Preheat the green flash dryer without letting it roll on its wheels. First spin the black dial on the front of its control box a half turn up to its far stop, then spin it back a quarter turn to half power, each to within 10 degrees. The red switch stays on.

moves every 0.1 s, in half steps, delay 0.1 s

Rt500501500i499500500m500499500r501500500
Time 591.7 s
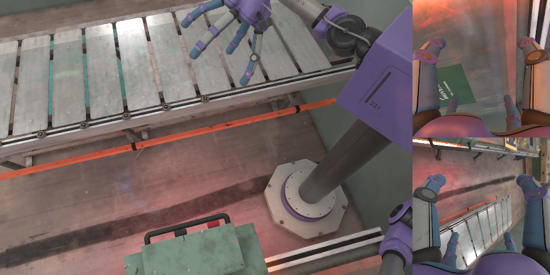C564 R508653387442573464430478568196t500390679i609500679m500609679r391500679 L608785233500600500427500568196t500610679i610500679m500390679r390500679

R496504493499498498500t500512500i488500500m500488500r512500500
R488510482496496493500
R479520465493492488500t500510499i489500499m500489499r511500499
R470532446488486484500t500506499i490500499m500490499r510500499
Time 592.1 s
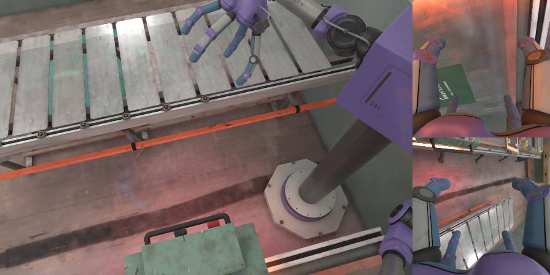C564 R506656383447575461427483566175t500403679i597500679m500597679r403500679 L608785233500600500427500568196t500610679i610500679m500390679r390500679

R462540429485484481500t500505500i489500500m500489500r511500500
R458546421482484482500t500506500i488500500m500488500r512500500
R461550418480484484500t500507500i487500500m500487500r513500500
R465552419480484484500t500508500i488500500m500488500r512500500
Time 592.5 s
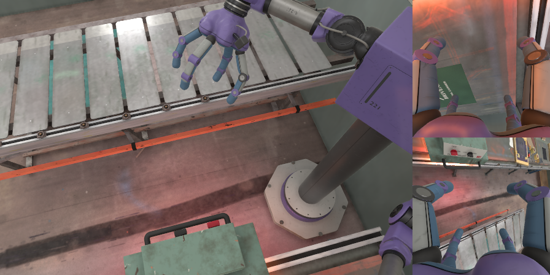C564 R498666367463576446419501558153t500410679i583500679m500583679r417500679 L608785233500600500427500568196t500610679i610500679m500390679r390500679

R465552419478484483500t500508500i488500500m500488500r512500500
R465554419476484483500t500509500i488500500m500488500r512500500
R466558422476482483500t500509500i488500500m500488500r512500500
R468560424476482483500t500510500i488500500m500488500r512500500
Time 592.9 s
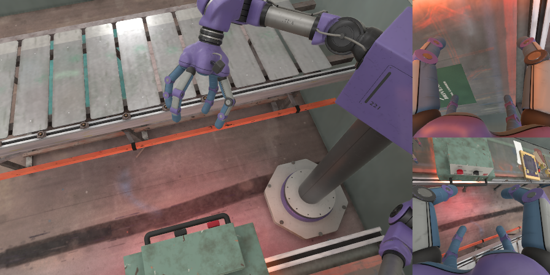C564 R492677350480570431414521546128t500421679i569500679m500569679r432500679 L608785233500600500427500568196t500610679i610500679m500390679r390500679

R467562428474482482500t500510500i488500500m500488500r512500500
R467564434474482482500t500512500i488500500m500488500r512500500
R469564443474482480500t500512500i488500500m500488500r512500500
R469566443473484480500t500512500i488500500m500488500r512500500
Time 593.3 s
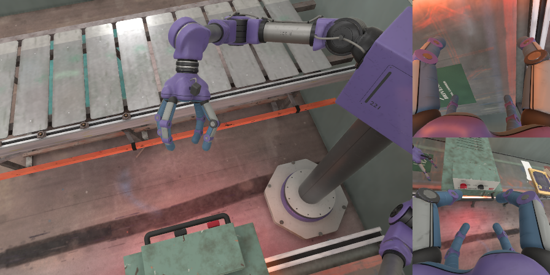C564 R486691335500557418413541528100t500435679i554500679m500554679r446500679 L608785233500600500427500568196t500610679i610500679m500390679r390500679

R471568448472486482500t500512500i488500500m500488500r512500500
R473570450472486482500t500512500i495500500m500495500r505500500
R475572451470488481500t500512500i495500500m500495500r505500500
R477574450470490481500t500512500i497500500m500497500r503500500
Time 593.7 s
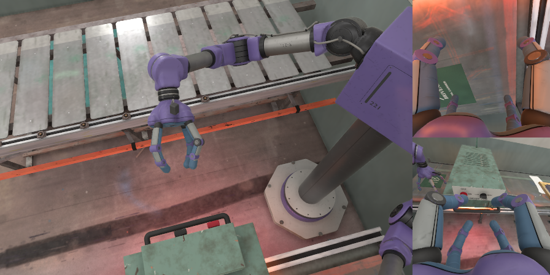C564 R480705324517537409419557508075t500450679i545500679m500545679r455500679 L608785233500600500427500568196t500610679i610500679m500390679r390500679

R483574451470492481500t500503499i492500498m500492498r508500498
R486576448470494483500t500511496i479500493m500479493r521500493
R491572445471496483500t500504499i494500498m500494498r506500498
R498566443475498486500t500511497i489500496m500489496r511500496
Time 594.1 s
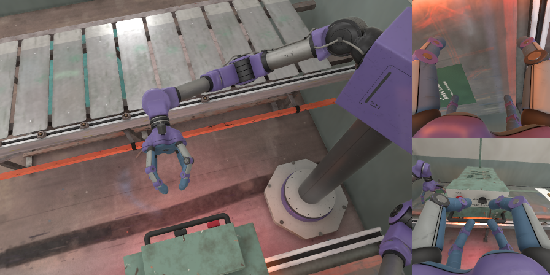C564 R478720313525513404427568490049t500461676i530500675m500530675r470500675 L608785233500600500427500568196t500610679i610500679m500390679r390500679

R506552443480500490500t500497503i512500504m500512504r488500504
R511538449486500492500
R509520461491500495500
R506508473
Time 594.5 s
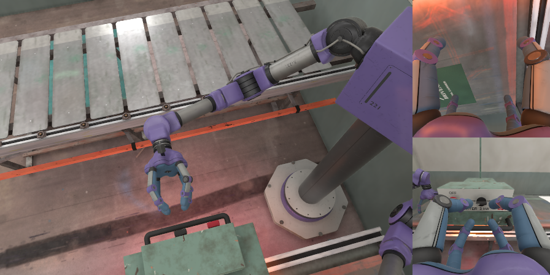C564 R479728302527500404432570481062t500459679i540500678m500540678r460500678 L608785233500600500427500568196t500610679i610500679m500390679r390500679

R502500486t500499500
R502500494
R501500498
hold
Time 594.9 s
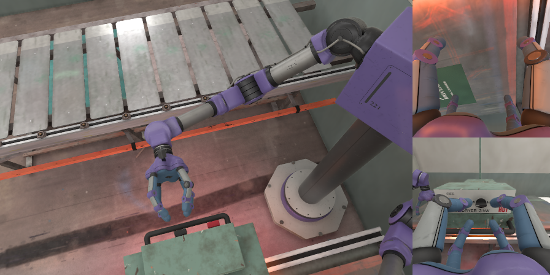C564 R480728300526500404431570481064t500458679i542500679m500542679r458500679 L608785233500600500427500568196t500610679i610500679m500390679r390500679

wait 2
R503502488t500506500i495500500m500495500r505500500
R507504475
R511504463t500506500
R512502460t500506500i495500500m500495500r505500500
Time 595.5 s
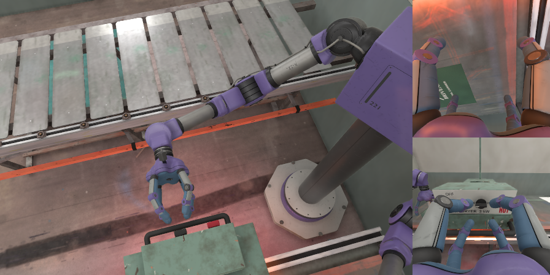C564 R481728296526500404431570481055t500463679i538500679m500538679r462500679 L608785233500600500427500568196t500610679i610500679m500390679r390500679

R511502462t500505500i495500500m500495500r505500500
R509502467t500505500i495500500m500495500r505500500
R506502479t500505500i495500500m500495500r505500500
R504498487t500505500i495500500m500495500r505500500
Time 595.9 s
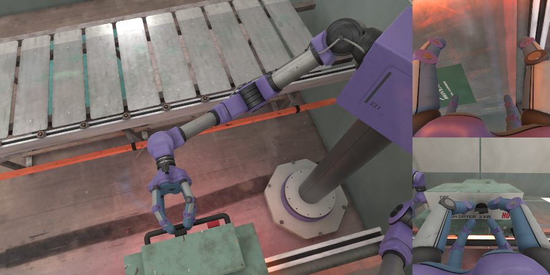C564 R483729289526500404432570481044t500470679i533500679m500533679r467500679 L608785233500600500427500568196t500610679i610500679m500390679r390500679

Rt500505500i495500500m500495500r505500500
Rt500505500i495500500m500495500r505500500
Rt500505500i495500500m500495500r505500500
Rt500506500i495500500m500495500r505500500
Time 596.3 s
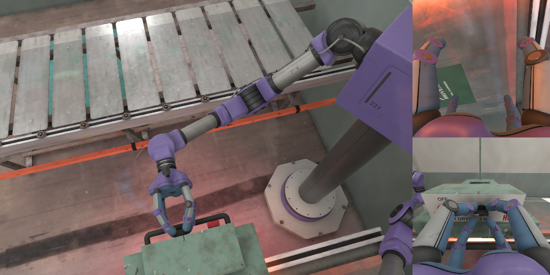C564 R483729288526500404431570481033t500475679i528500679m500528679r472500679 L608785233500600500427500568196t500610679i610500679m500390679r390500679

Rt500506500i495500500m500495500r505500500
Rt500506500i495500500m500495500r505500500
Rt500506500i495500500m500495500r505500500
Rt500500499i494500500m500494500r506500500
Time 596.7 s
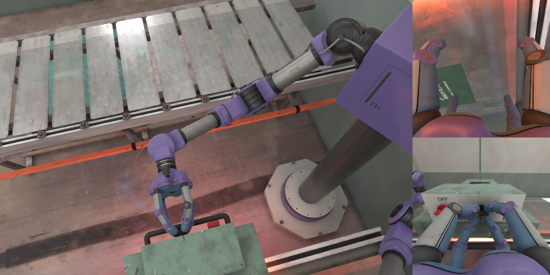C564 R483729288526500404431570481020t500482680i521500679m500521679r479500679 L608785233500600500427500568196t500610679i610500679m500390679r390500679

Ri494500500m500494500r506500500
R499502498i494500499m500499499r501500499
Rt500507497i494500496m500494496r506500496
R501500498501500496500t500515493i484501490m500484490r517500490
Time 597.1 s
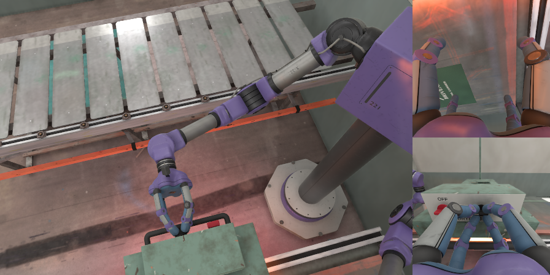C564 R483729288526500404431570481018t500481679i517499680m500518680r481500680 L608785233500600500427500568196t500610679i610500679m500390679r390500679

R500500500505500483500t500517491i480501487m500479487r522500487
R499502502507500467500t500515492m501480488
R499502502515500442500i480502488m500479488r521497488
R499502502521500419500t500516491i477502486m500477487r523497486
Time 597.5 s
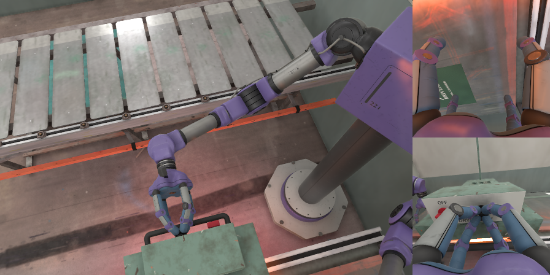C564 R483729287526500404445582485012t500485678i515498678m500516678r484502678 L608785233500600500427500568196t500610679i610500679m500390679r390500679

R499500502525500407500t500518489i475503483m500475484r526496483
R499500502525500405500t500519488i473503482m500474483r527496482
R499500502527500406500i474504482
R499500502527500406500r526495482
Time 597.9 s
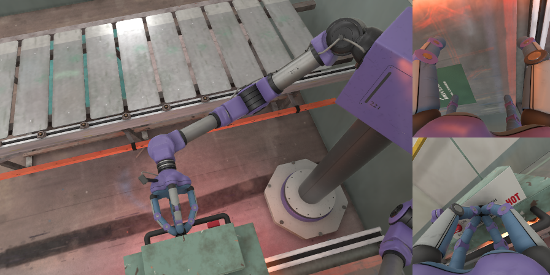C564 R483729287526500404507600502010t500486678i515498678m500515678r484502678 L608785233500600500427500568196t500610679i610500679m500390679r390500679

R499502502525500405500
R499502502525502405500
R499500502525502405500
R499500502525500405500i474505483r526494483
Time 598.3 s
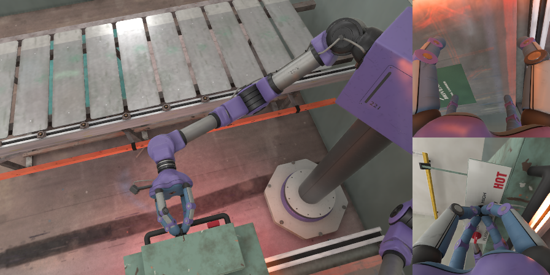C564 R483729287526500403569570519010t500486678i515498678m500515678r484502678 L608785233500600500427500568196t500610679i610500679m500390679r390500679

R499500502525500405500
R499500502525500407500
R499500502525500407500i474506482r526493482
R499500502525500405500
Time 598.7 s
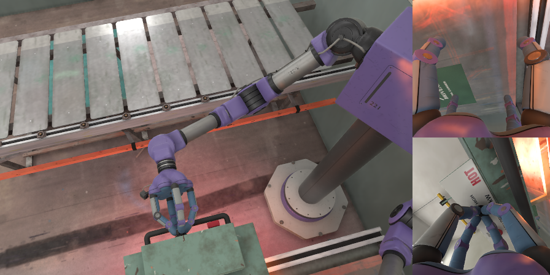C564 R483729287526500403596506526010t500486678i515498678m500515678r484502678 L608785233500600500427500568196t500610679i610500679m500390679r390500679

R499500502525500407500
R499500502522500415500r526492482
R499500502520500424500
R499500502514500444500
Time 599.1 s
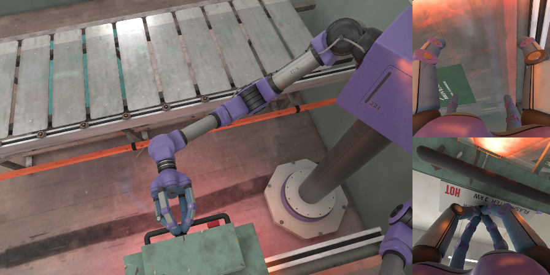C564 R483729287526500403579443521010t500486678i515499678m500515678r484502678 L608785233500600500427500568196t500610679i610500679m500390679r390500679

R499500502511500463500
R499500502505500483500i474507482r526491482
R499500502502500494500
hold
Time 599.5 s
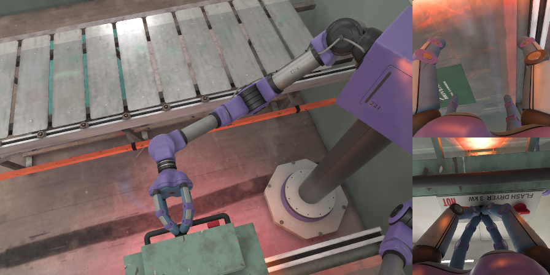C564 R483729287526500403563425517010t500486678i515499678m500515678r484502678 L608785233500600500427500568196t500610679i610500679m500390679r390500679

hold
R499500502492498529500m501475483r526490482
R499500502485498558500
R499498502480500577500
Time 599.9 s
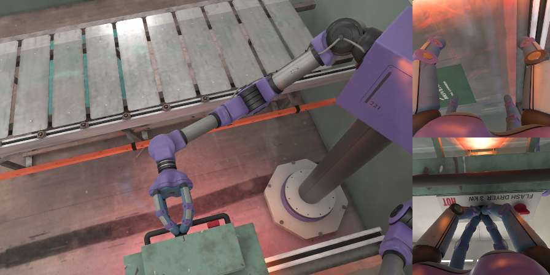C564 R483729287526500404573434520011t500485678i514500677m498516678r484501678 L608785233500600500427500568196t500610679i610500679m500390679r390500679

R499498502477500587500
R499498502475500593500i475507483m504475483
R499498502475500595500
R499498502475500595500
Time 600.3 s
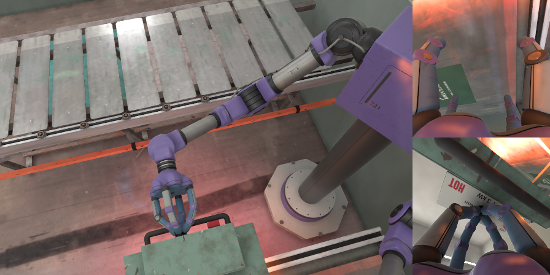C564 R483729287526500403596493526011t500485678i514500677m498515678r484500678 L608785233500600500427500568196t500610679i610500679m500390679r390500679

R499498502475500595500
R499498502476500591500
R501500502480500576500
R501500502486500554500m505474483r527490482
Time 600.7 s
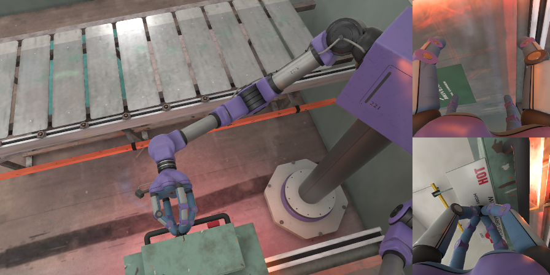C564 R483729287526500403579558521011t500485678i514500677m498516678r484500678 L608785233500600500427500568196t500610679i610500679m500390679r390500679

R501500502492498527500
R501500502497498510500
hold
Rt499519488m506475484r527490482
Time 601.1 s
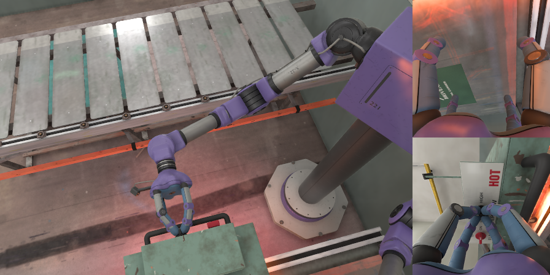C564 R483729287526500404567572518011t500485678i514500677m498515678r484500678 L608785233500600500427500568196t500610679i610500679m500390679r390500679

Rt500513493i483504490m504483490r518496489
R501500504t500503499i496501498m501496498r505498498
R500500506t500498500i501500500m500501500r499500500
R499500510t500497500i503501500m500503500r497500500
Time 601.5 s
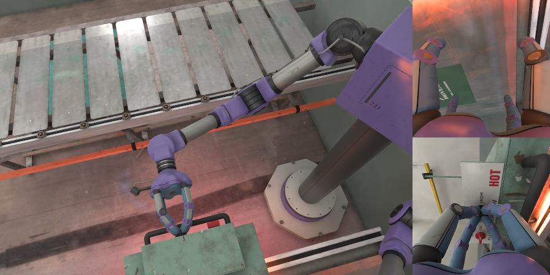C564 R483729288526500403567572518013t500484679i515499678m498516678r483501679 L608785233500600500427500568196t500610679i610500679m500390679r390500679

R496498520t500494499i506501499m500506499r494499499
R491498537t500478500i521502499m501521499r480499499
R486500550t500476499i526501500m501524501r477499500
R482502562t500483500i520500501m502519501r482500501
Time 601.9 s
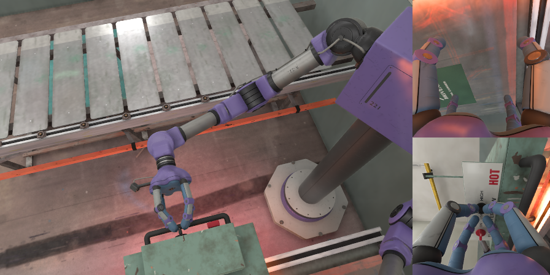C564 R482729293526500403567572518039t500469679i527500677m498528677r472500678 L608785233500600500427500568196t500610679i610500679m500390679r390500679

R483500568m501509501
R483500568
R485500558
R488500542i500500501
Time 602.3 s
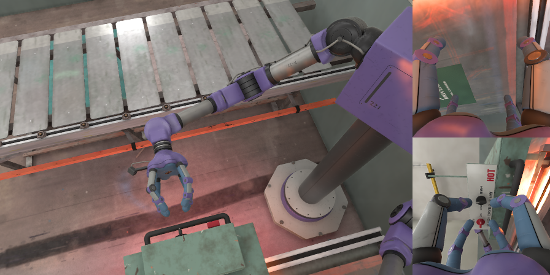C564 R478729307526500403567572518064t500458679i542500678m500541678r459500679 L608785233500600500427500568196t500610679i610500679m500390679r390500679

R492498527
R497500512
hold
hold
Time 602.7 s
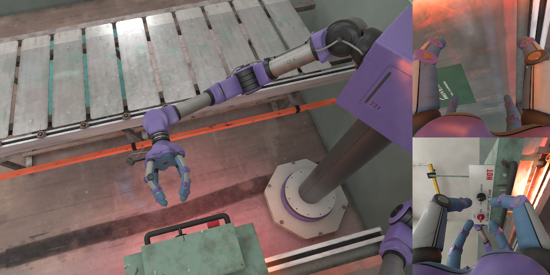C564 R477729312526500404567572518064t500458679i542500679m500541678r459500679 L608785233500600500427500568196t500610679i610500679m500390679r390500679

hold
hold
hold
hold
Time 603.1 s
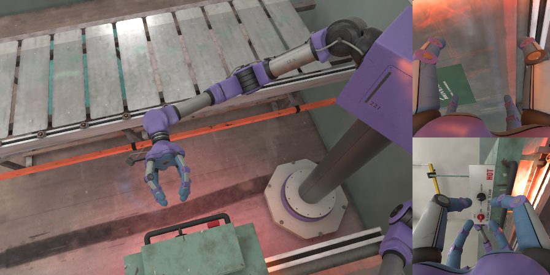C564 R477729312526500404567572518064t500458679i542500679m500541678r459500679 L608785233500600500427500568196t500610679i610500679m500390679r390500679

hold
hold
hold
hold
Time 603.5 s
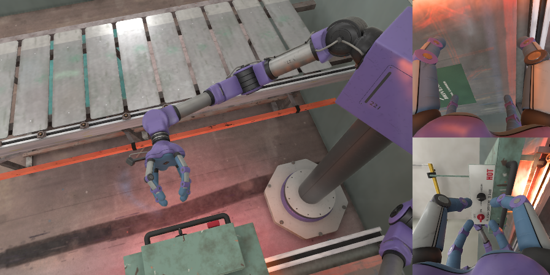C564 R477729312526500404567572518064t500458679i542500679m500541678r459500679 L608785233500600500427500568196t500610679i610500679m500390679r390500679

done
